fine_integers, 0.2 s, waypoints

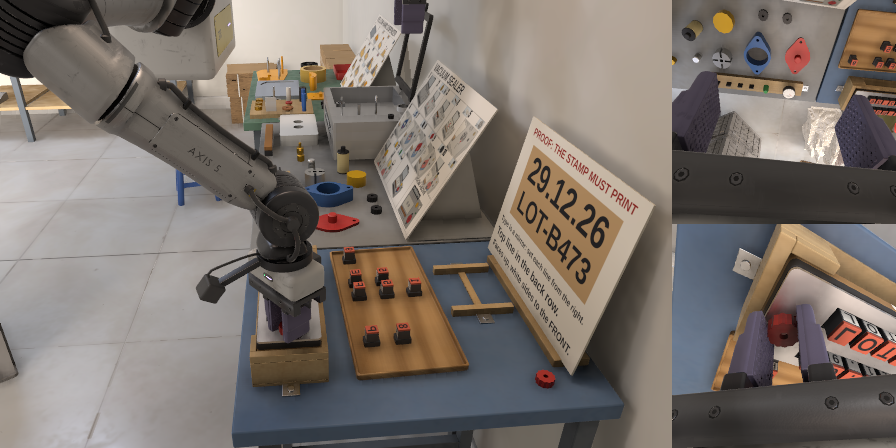R 228 -561 83, 0 0 -100, -66 75 0, 22. L 444 -62 392, 0 0 -100, 0 -100 0, 94. Base. Camera 274 -1141 546, 3 88 -48, 100 -3 0
22784,-56104,8302,-11004,29425,33,2213,44442,-6243,39246,-31415,3,5,9400,0,0,0

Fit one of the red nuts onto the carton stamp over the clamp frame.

22782,-56203,8303,-10998,29428,30,3713,44437,-6273,39246,-31418,2,6,9400,0,2,2
